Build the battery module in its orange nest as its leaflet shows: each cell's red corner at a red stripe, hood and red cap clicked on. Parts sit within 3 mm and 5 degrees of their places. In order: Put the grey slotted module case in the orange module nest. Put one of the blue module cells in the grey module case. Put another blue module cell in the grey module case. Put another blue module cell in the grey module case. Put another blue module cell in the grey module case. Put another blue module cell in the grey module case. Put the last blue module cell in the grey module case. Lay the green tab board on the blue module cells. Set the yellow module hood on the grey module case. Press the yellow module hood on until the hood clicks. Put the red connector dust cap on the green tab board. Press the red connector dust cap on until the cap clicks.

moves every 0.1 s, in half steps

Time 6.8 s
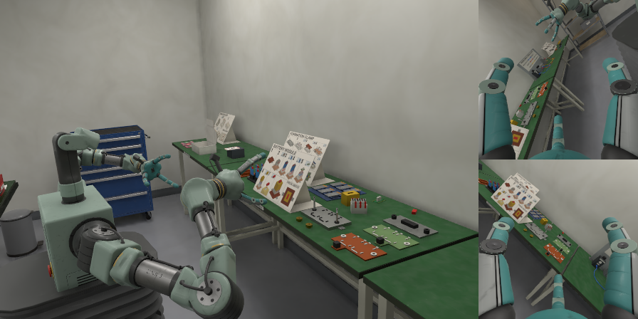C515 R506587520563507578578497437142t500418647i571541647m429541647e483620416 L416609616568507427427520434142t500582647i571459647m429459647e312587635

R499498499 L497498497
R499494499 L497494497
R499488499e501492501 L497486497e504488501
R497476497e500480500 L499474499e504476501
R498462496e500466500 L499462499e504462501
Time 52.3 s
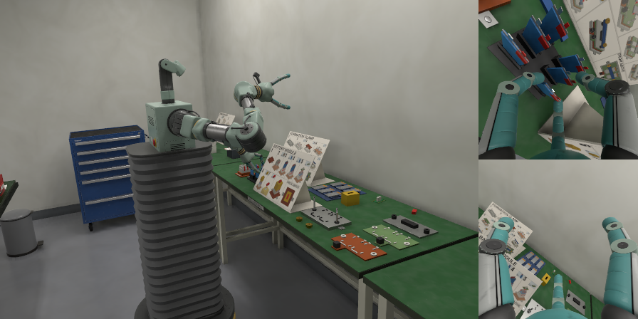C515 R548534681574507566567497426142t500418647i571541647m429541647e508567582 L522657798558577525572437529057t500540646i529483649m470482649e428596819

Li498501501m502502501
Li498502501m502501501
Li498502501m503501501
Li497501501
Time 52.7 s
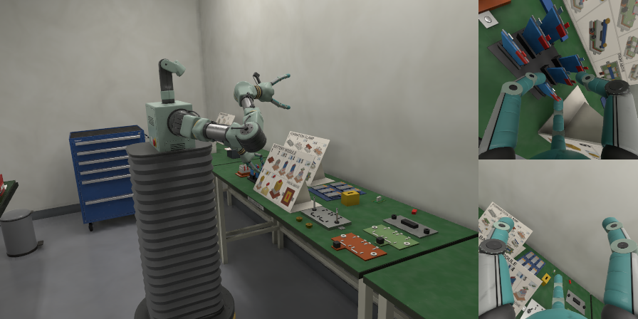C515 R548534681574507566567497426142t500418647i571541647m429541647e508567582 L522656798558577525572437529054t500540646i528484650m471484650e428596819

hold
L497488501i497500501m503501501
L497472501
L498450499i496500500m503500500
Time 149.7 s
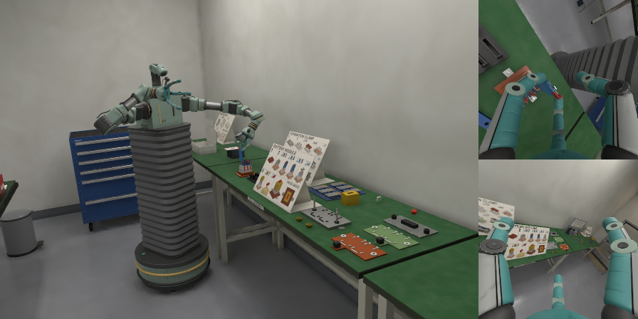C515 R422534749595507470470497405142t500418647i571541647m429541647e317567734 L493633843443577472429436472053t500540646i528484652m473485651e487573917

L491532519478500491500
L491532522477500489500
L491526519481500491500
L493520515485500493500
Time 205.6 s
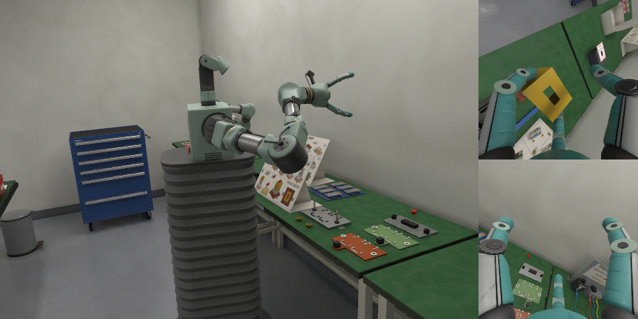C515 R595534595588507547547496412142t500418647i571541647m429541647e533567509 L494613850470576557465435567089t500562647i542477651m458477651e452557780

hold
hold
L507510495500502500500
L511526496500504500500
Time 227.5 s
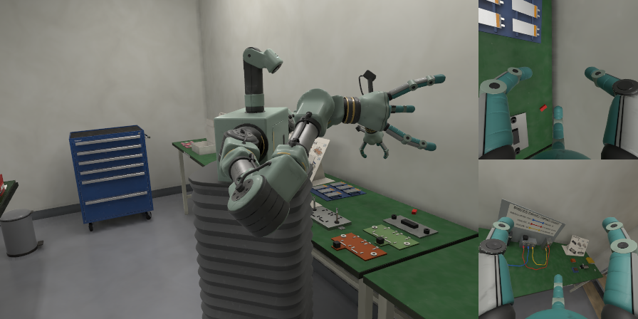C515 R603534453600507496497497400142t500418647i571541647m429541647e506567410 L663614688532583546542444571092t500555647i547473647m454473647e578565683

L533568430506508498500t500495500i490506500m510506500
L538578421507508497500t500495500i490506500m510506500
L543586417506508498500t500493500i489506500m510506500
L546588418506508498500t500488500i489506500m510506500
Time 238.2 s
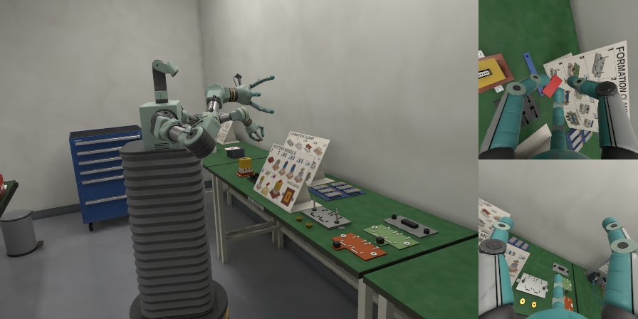C515 R527534654591507541542496409142t500418647i571541647m429541647e462567570 L526619845549576541558435549022t500525646i522489649m494496646e433586837

B468532516
B471529515
B474525513
B478522511
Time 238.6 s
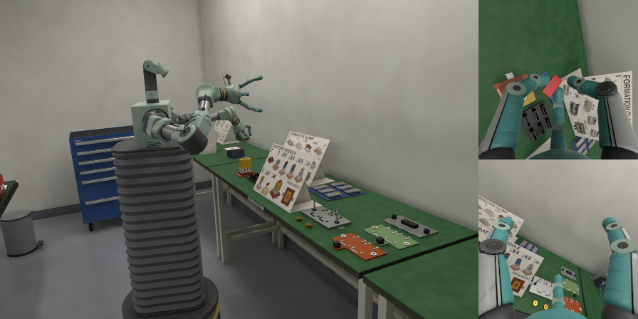C515 R516534670589507545546496411142t500418647i571541647m429541647e453567584 L507619861548576543556435552022t500525646i522489649m494496646e413586850

B482518509
B486514507
B490510505
B494506503
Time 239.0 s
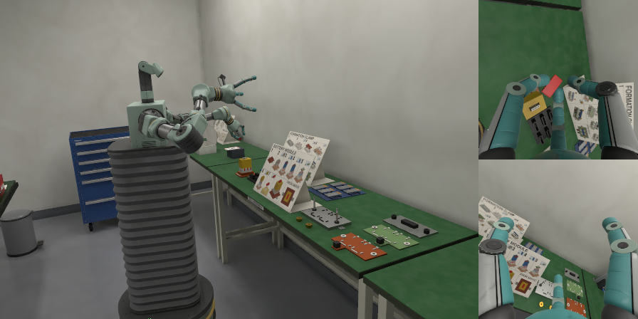C515 R510534678588507547547496412142t500418647i571541647m429541647e449567591 L497618868547576544555435553022t500525646i522489649m494496646e403586856

hold
hold
L499498492502506500500
L498502488504512503500
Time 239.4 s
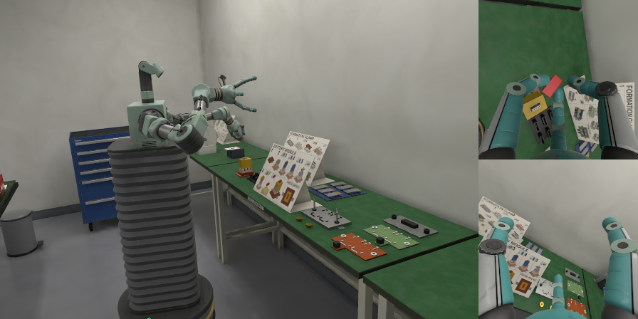C515 R511534677588507547547497412142t500418647i571541647m429541647e449567591 L498619867547576544556435552022t500525646i522489649m494496646e402586856

L497510481507522505500
L498518473509530508500
L500532462511538510500
L502548448513542510500
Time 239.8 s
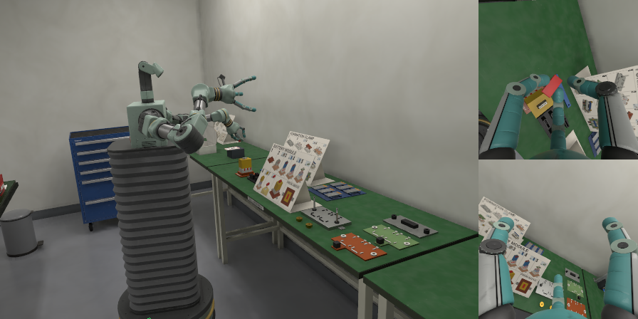C515 R510534678588507547547497412142t500418647i571541647m429541647e449567591 L498623863551576540567436538022t500525646i522489649m494496646e400587857

L507566434514544512500
L510576427514542514500
L512578425514538516500
L516570430512534514500
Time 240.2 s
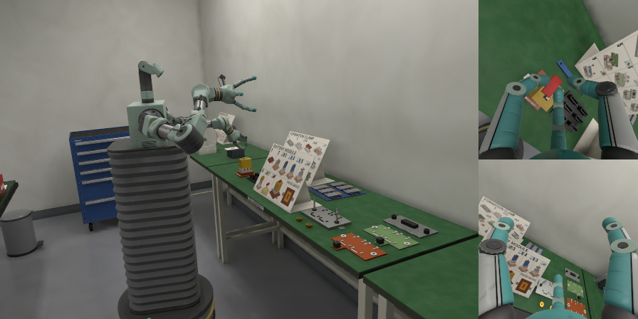C515 R511534677588507547547497412142t500418647i571541647m429541647e449567591 L500635851553578534578440516022t500525646i522489649m494496646e401592855

L514556441508526511500
L511542457507518509500
L506524473503510507500
hold
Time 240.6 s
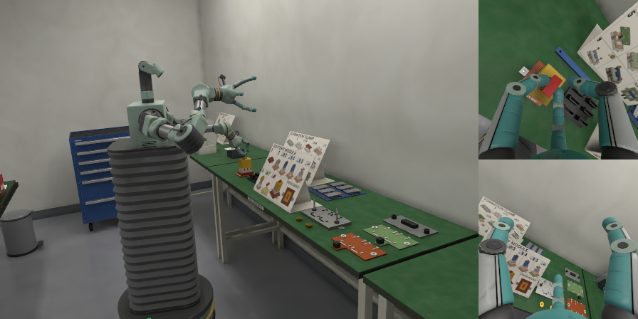C515 R511534677588507547547497412142t500418647i571541647m429541647e449567591 L502642844552580531582444506022t500525646i522489649m494496646e405596852

hold
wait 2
L498502502504502501500
L496510501508502501500
L496520501510502502500
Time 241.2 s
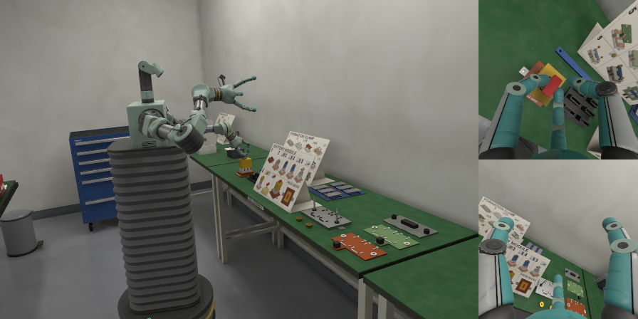C515 R510534677588507547547497412142t500418647i571541647m429541647e449567591 L502643844552579532583444504022t500525646i522489649m494496646e406597851

L496524499
L496518499
hold
hold
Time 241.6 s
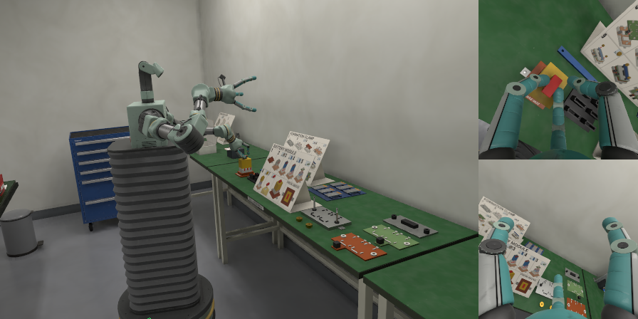C515 R511534677588507547547497412142t500418647i571541647m429541647e449567591 L502646844552579534583445502022t500525646i522489649m494496646e406599850

hold
hold
hold
Li501497499m497499500
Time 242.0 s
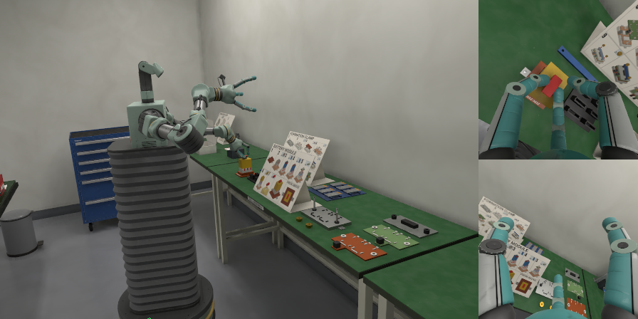C515 R510534677588507547547497412142t500418647i571541647m429541647e449567591 L502647844552579534583444502022t500525646i522489649m494496646e405599850

Li501496499
Li501495499
Li500498499m498498500
Li499502499m498498500
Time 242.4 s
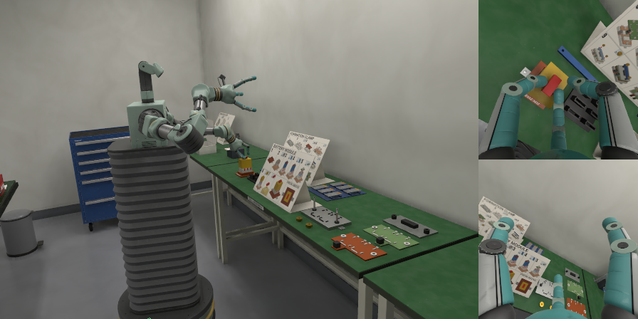C515 R511534677588507547547497412142t500418647i571541647m429541647e449567591 L502647844552579534583445502026t500525646i523484648m491495646e405599850

Li498503499m498498500
Lm498498500
Li499502500m497498500
hold
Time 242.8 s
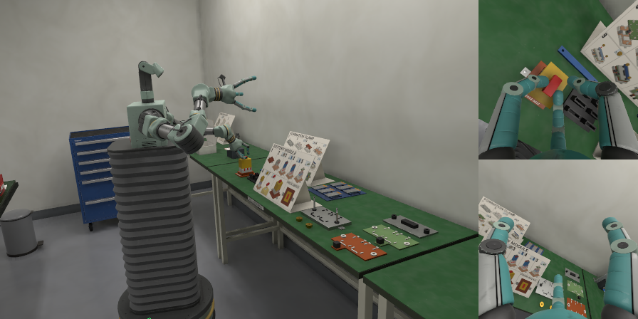C515 R511534677588507547547497412142t500418647i571541647m429541647e449567591 L502647844552579534583444502027t500525646i522487647m488493646e405599850

Li500501500m497499500
Lm497499500
Lm497499500
Lm497498500
Lm497498500
L498494500m497498501
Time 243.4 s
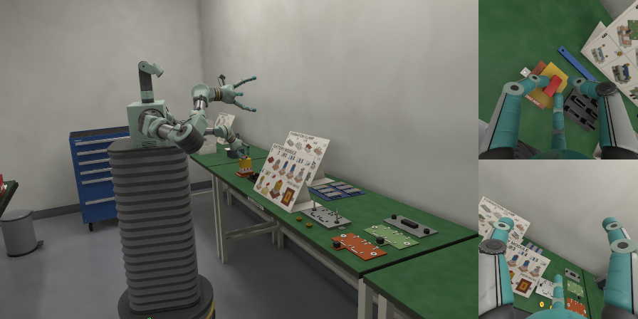C515 R511534677588507547547497412142t500418647i571541647m429541647e449567591 L502647844552579534583444502030t500525646i522488647m483490646e405599850

L498486500m496498501
L498482500m496498501
Lm497498500
hold
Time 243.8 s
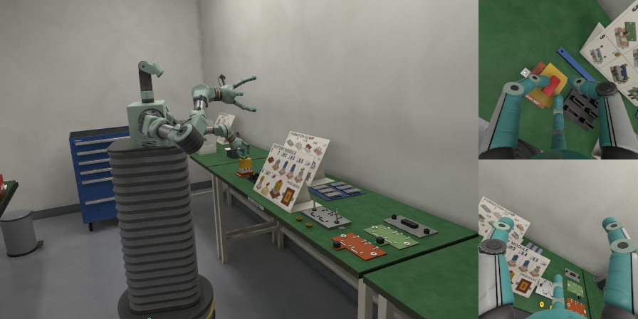C515 R511534677588507547547497412142t500418647i571541647m429541647e449567591 L502645844552579534583444502033t500525646i522488647m479488647e406598851

hold
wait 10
L498488500498498500500
L498482502494498497500
L497482504489492494500
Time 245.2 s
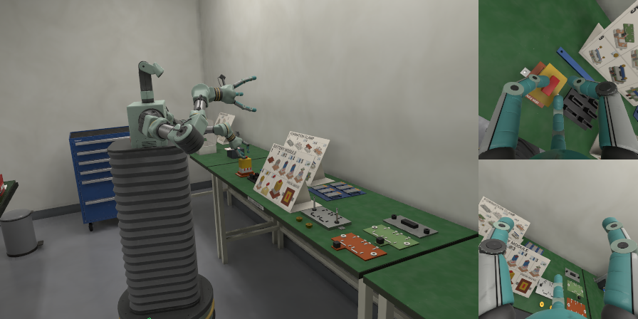C515 R511534677588507547547497412142t500418647i571541647m429541647e449567591 L502643844552579533583444504034t500525646i522488647m479488647e406597851

L497488506484488489500
L497494508480484485500
L496496510477482482500
L496498510476482484500
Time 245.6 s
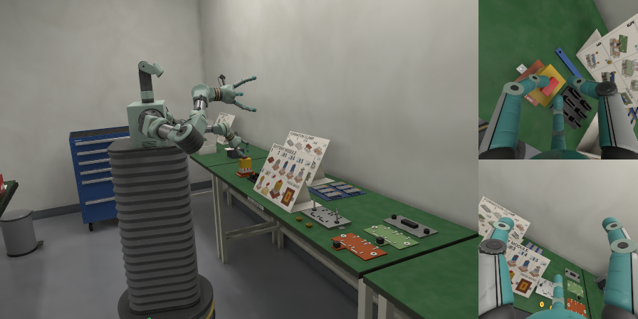C515 R510534677588507547547497412142t500418647i571541647m429541647e449567591 L502643845555578529577439518034t500525646i522488647m479488647e403597852

L497498508478484484500
L497498506482488487500
L495498503487492490500
L498496502493494495500
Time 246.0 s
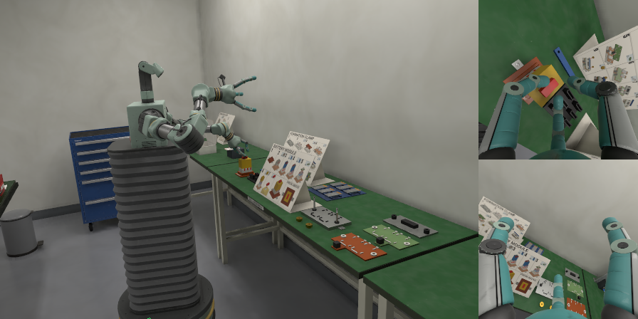C515 R510534677588507547547497412142t500418647i571541647m429541647e449567591 L501643847559577525571436529034t500525646i522488647m479488647e400597853

hold
hold
hold
Li497501501m503501501
hold
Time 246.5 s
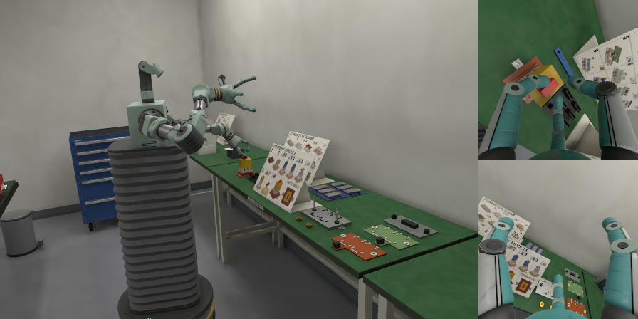C515 R511534677588507547547497412142t500418647i571541647m429541647e449567591 L502643847559577525571436530033t500525646i521488647m480488647e399597853

hold
Li498502500m502502500
Li497502500m502502500
Li497502500m502502500
Li497502499m503502500
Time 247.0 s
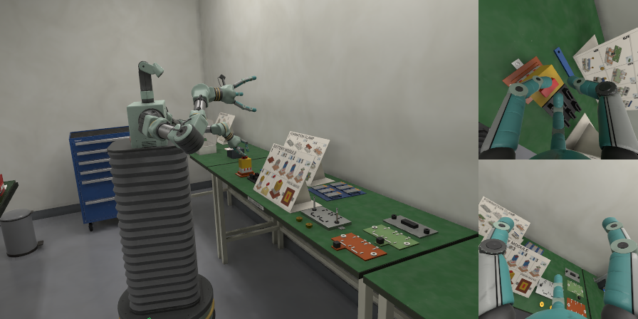C515 R510534677588507547547497412142t500418647i571541647m429541647e449567591 L502643847559577525571436530027t500525646i517490648m483490647e399597853

Li496502499m503502500
Li496502499m504502499
Lm504502499
hold
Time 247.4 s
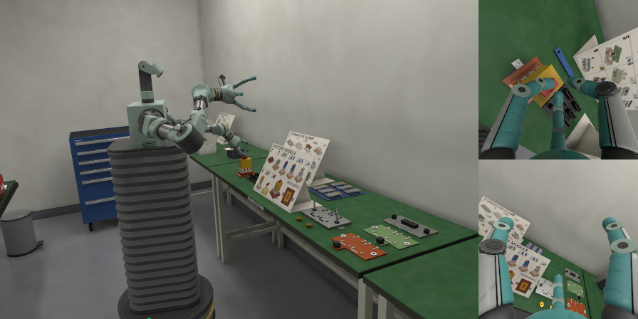C515 R511534677588507547547497412142t500418647i571541647m429541647e449567591 L502643847559577525571436530021t500525646i513492647m486492647e399597853

Li499501500
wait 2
L496506499
L496516499
L496522499
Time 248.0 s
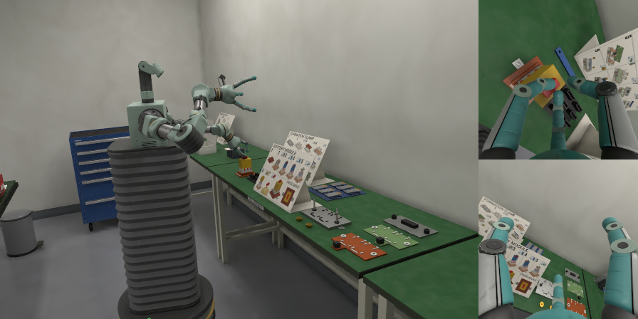C515 R510534677588507547547497412142t500418647i571541647m429541647e449567591 L501644847559577525571436530019t500525646i512493647m488494646e399597853

L496520497
L494520499m500498501
L494522499i499498500m500495502
Li498496500
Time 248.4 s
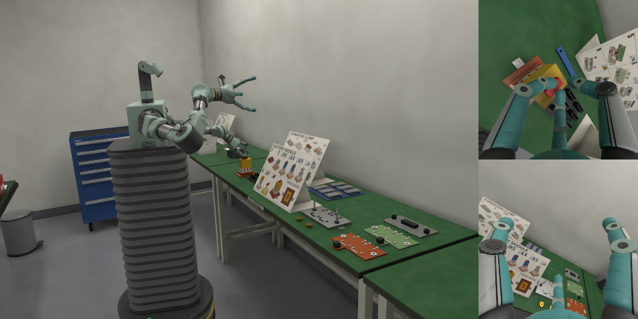C515 R510534677588507547547497412142t500418647i571541647m429541647e449567591 L501646846560576525570435530017t500525646i513497646m489498645e399598853

Li499495501m498493503
Lm497493503
L498514502i500495502
L498502502i500494502
L500490502
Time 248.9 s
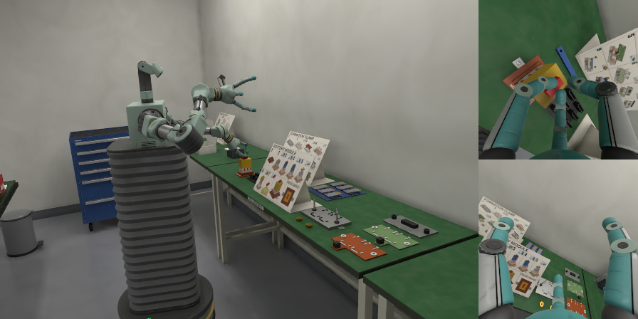C515 R510534677588507547547497412142t500418647i571541647m429541647e449567591 L501646846560576525570435530017t500525646i513497646m489499645e399598853

L502480502
L502474502i499496499m498493502
L500476500i499497499m498493502
Li499500499m500496501
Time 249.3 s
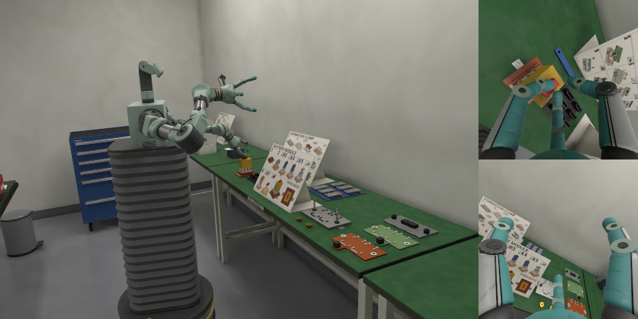C515 R511534678588507547547497412142t500418647i571541647m429541647e449567591 L502643847559577525571436530021t500525646i511491646m487490648e399597853

Li500502500m501501500
Lm501503499
hold
Lm501502499
hold
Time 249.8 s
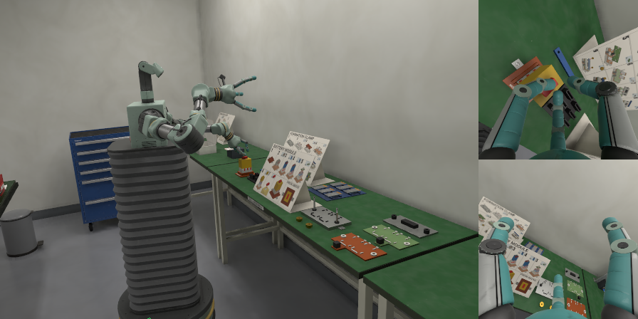C515 R511534677588507547547497412142t500418647i571541647m429541647e449567591 L502642847559577525571436530019t500525646i512493647m488493647e399596853

Li503499500m497499500
Lm497499500
hold
Li502498500m497499500
Li502498500m497498500
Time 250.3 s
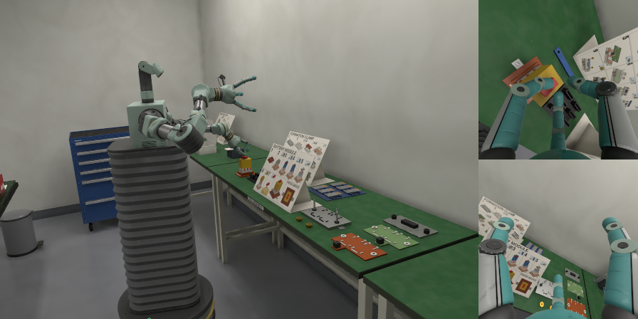C515 R510534677588507547547497412142t500418647i571541647m429541647e449567591 L501642847559577525571436530024t500525646i515492646m485491647e399596853

Li502498500
Li503499500m498498500
Li503499500m497498500
Li503499500
Li503498500m497498500
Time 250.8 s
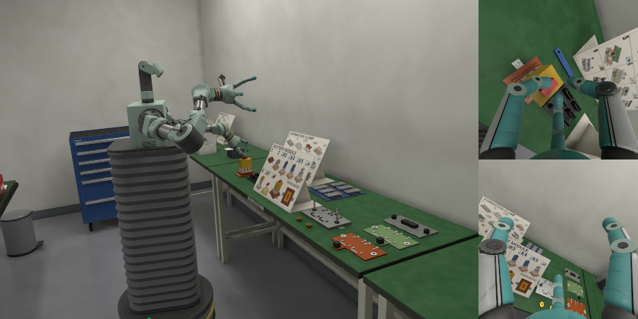C515 R511534677588507547547497412142t500418647i571541647m429541647e449567591 L501642847559577525571436530029t500525646i518490646m482489647e399596853

Li503498500m497499500
Lm498499500
hold
hold
L500508500
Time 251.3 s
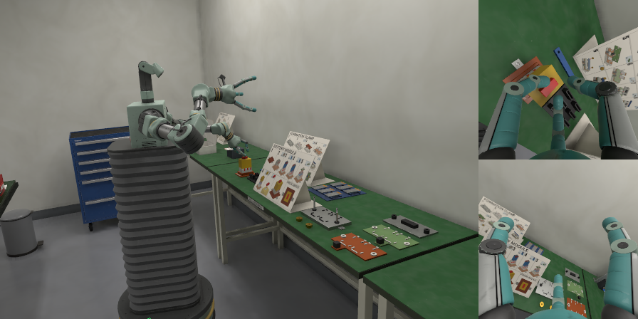C515 R511534677588507547547497412142t500418647i571541647m429541647e449567591 L501642847559577525571436530033t500525646i521488646m479488647e399596853

L500518500
L500526498500502498500
L500524498
hold
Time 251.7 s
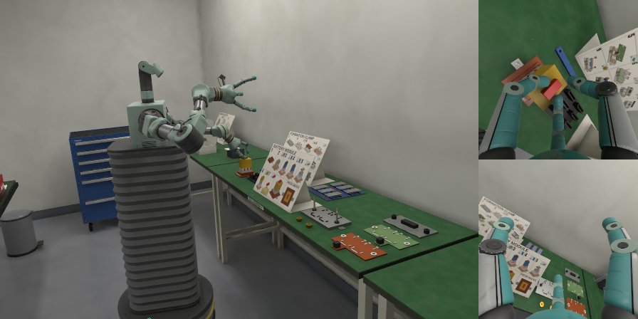C515 R511534677588507547547497412142t500418647i571541647m429541647e449567591 L502647847559576525571436530033t500525646i521488647m479488647e399598853

L498506500500500500500
hold
hold
hold
Li495503501m506503501
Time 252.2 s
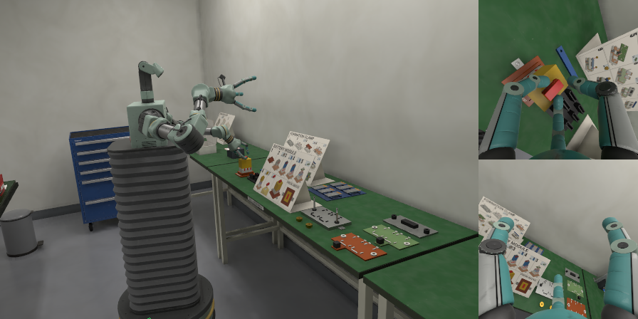C515 R510534677588507547547497412142t500418647i571541647m429541647e449567591 L502647847559577525571436530033t500525646i521488647m479488647e399598852

Lm505503501
Li495503501m505503501
Li495503501m505503501
Li495503500m505503500
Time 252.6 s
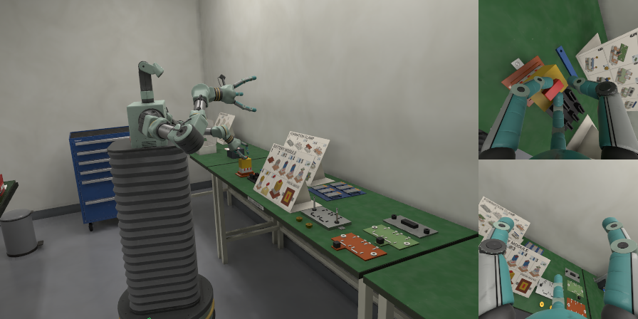C515 R511534677588507547547497412142t500418647i571541647m429541647e449567591 L502647847559577525571436530026t500525646i516491648m484491648e399598852

Li494503500m506504500
Li493503500m507504499
Li493502499m508503498
Li490502497m509503497
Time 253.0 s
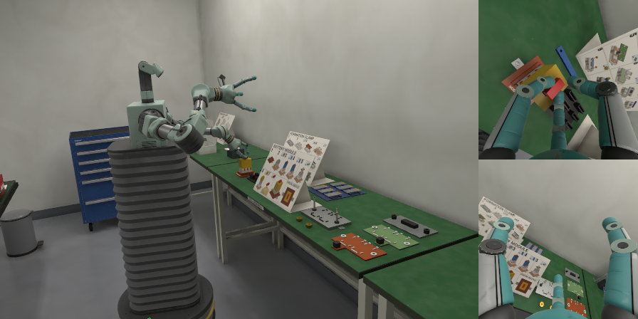C515 R510534677588507547547497412142t500418647i571541647m429541647e449567591 L502647847559577525571436530022t500525646i515493650m485493650e399598852

Lm509502497
hold
Li491501497
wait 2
L496492499
L496486499
L496478499
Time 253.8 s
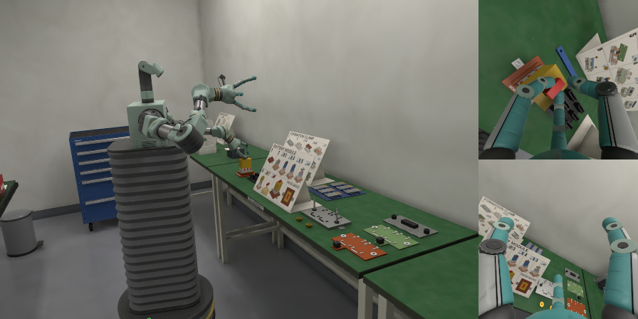C515 R511534677588507547547497412142t500418647i571541647m429541647e449567591 L502647847559577525571436530022t500525646i514494650m485494650e399598853

L496476499
L496474499
L496476499
L498478500
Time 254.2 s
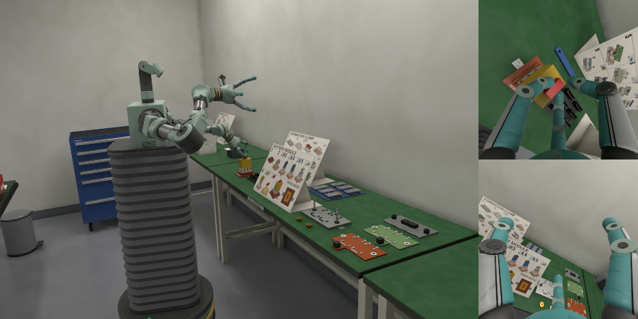C515 R511534678588507547547497412142t500418647i571541647m429541647e449567591 L501644847559577525571436530023t500525646i514492650m485492650e399597853

hold
hold
hold
hold
L496502499
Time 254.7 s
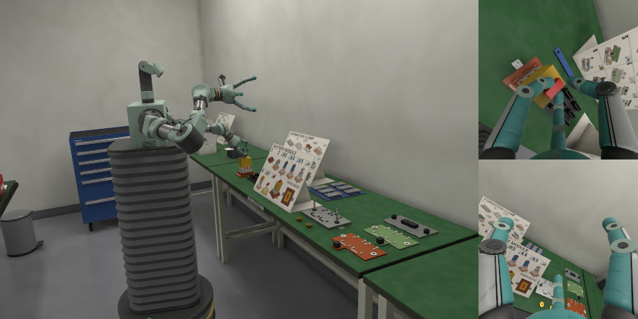C515 R511534678588507547547497412142t500418647i571541647m429541647e449567591 L501642847559577525571436530023t500525646i514492650m485492650e399596854

L496508499
L496514499500502500500
L496514497
L498514498500504500500
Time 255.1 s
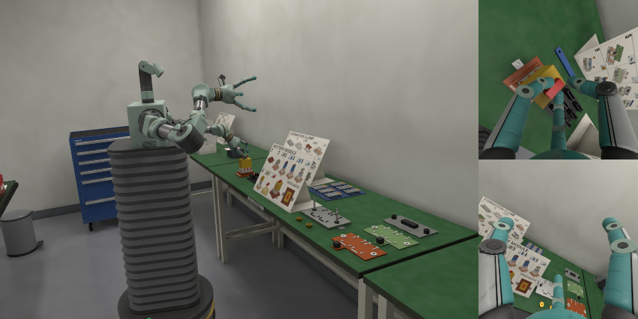C515 R511534678588507547547497412142t500418647i571541647m429541647e449567591 L501645847559577525571436529022t500525646i514492650m485493650e399597853

L496514497500506500500
hold
hold
L498502502
